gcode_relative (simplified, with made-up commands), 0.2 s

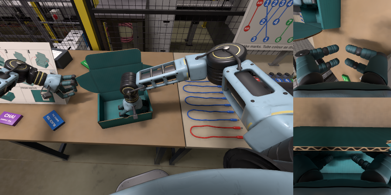R 436 -45 1, 0 0 -100, 4 100 0, 43, tips 19 -30 114, 19 30 114, -19 30 114, -19 -30 114. L 592 196 83, -4 -70 -71, 2 71 -70, 12, tips 19 14 109, 19 -14 109, -19 -14 109, -19 14 109. Base. Camera 122 -19 567, 56 -16 -81, -28 -96 0

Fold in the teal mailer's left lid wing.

T1 G91 G1 X0.2 Y-0.4 Z-0.1 A0.0 B0.0 C0.0 S45.3
T2 G91 G1 X-10.7 Y-17.9 Z-1.0 A0.0 B0.0 C0.0 S12.5
